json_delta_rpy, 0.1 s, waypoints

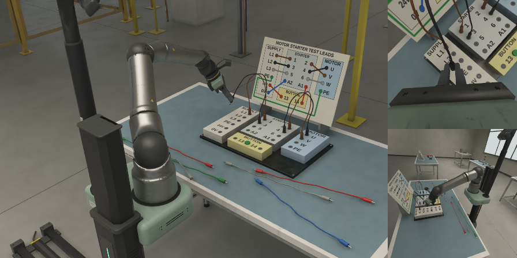R 666 211 993, 38 -36 -85, -69 -73 0, 12. Base. Camera -710 -1002 1888, 60 63 -49, 70 -71 -7

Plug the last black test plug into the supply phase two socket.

{"arm": {"position": {"x": 28.3, "y": -31.6, "z": -31.6}, "rotation": {"roll": -12.1, "pitch": -12.3, "yaw": -0.2}, "grip": 0.00}, "base": {"forward": 0.0, "left": -0.3, "turn_left": 0.0}}
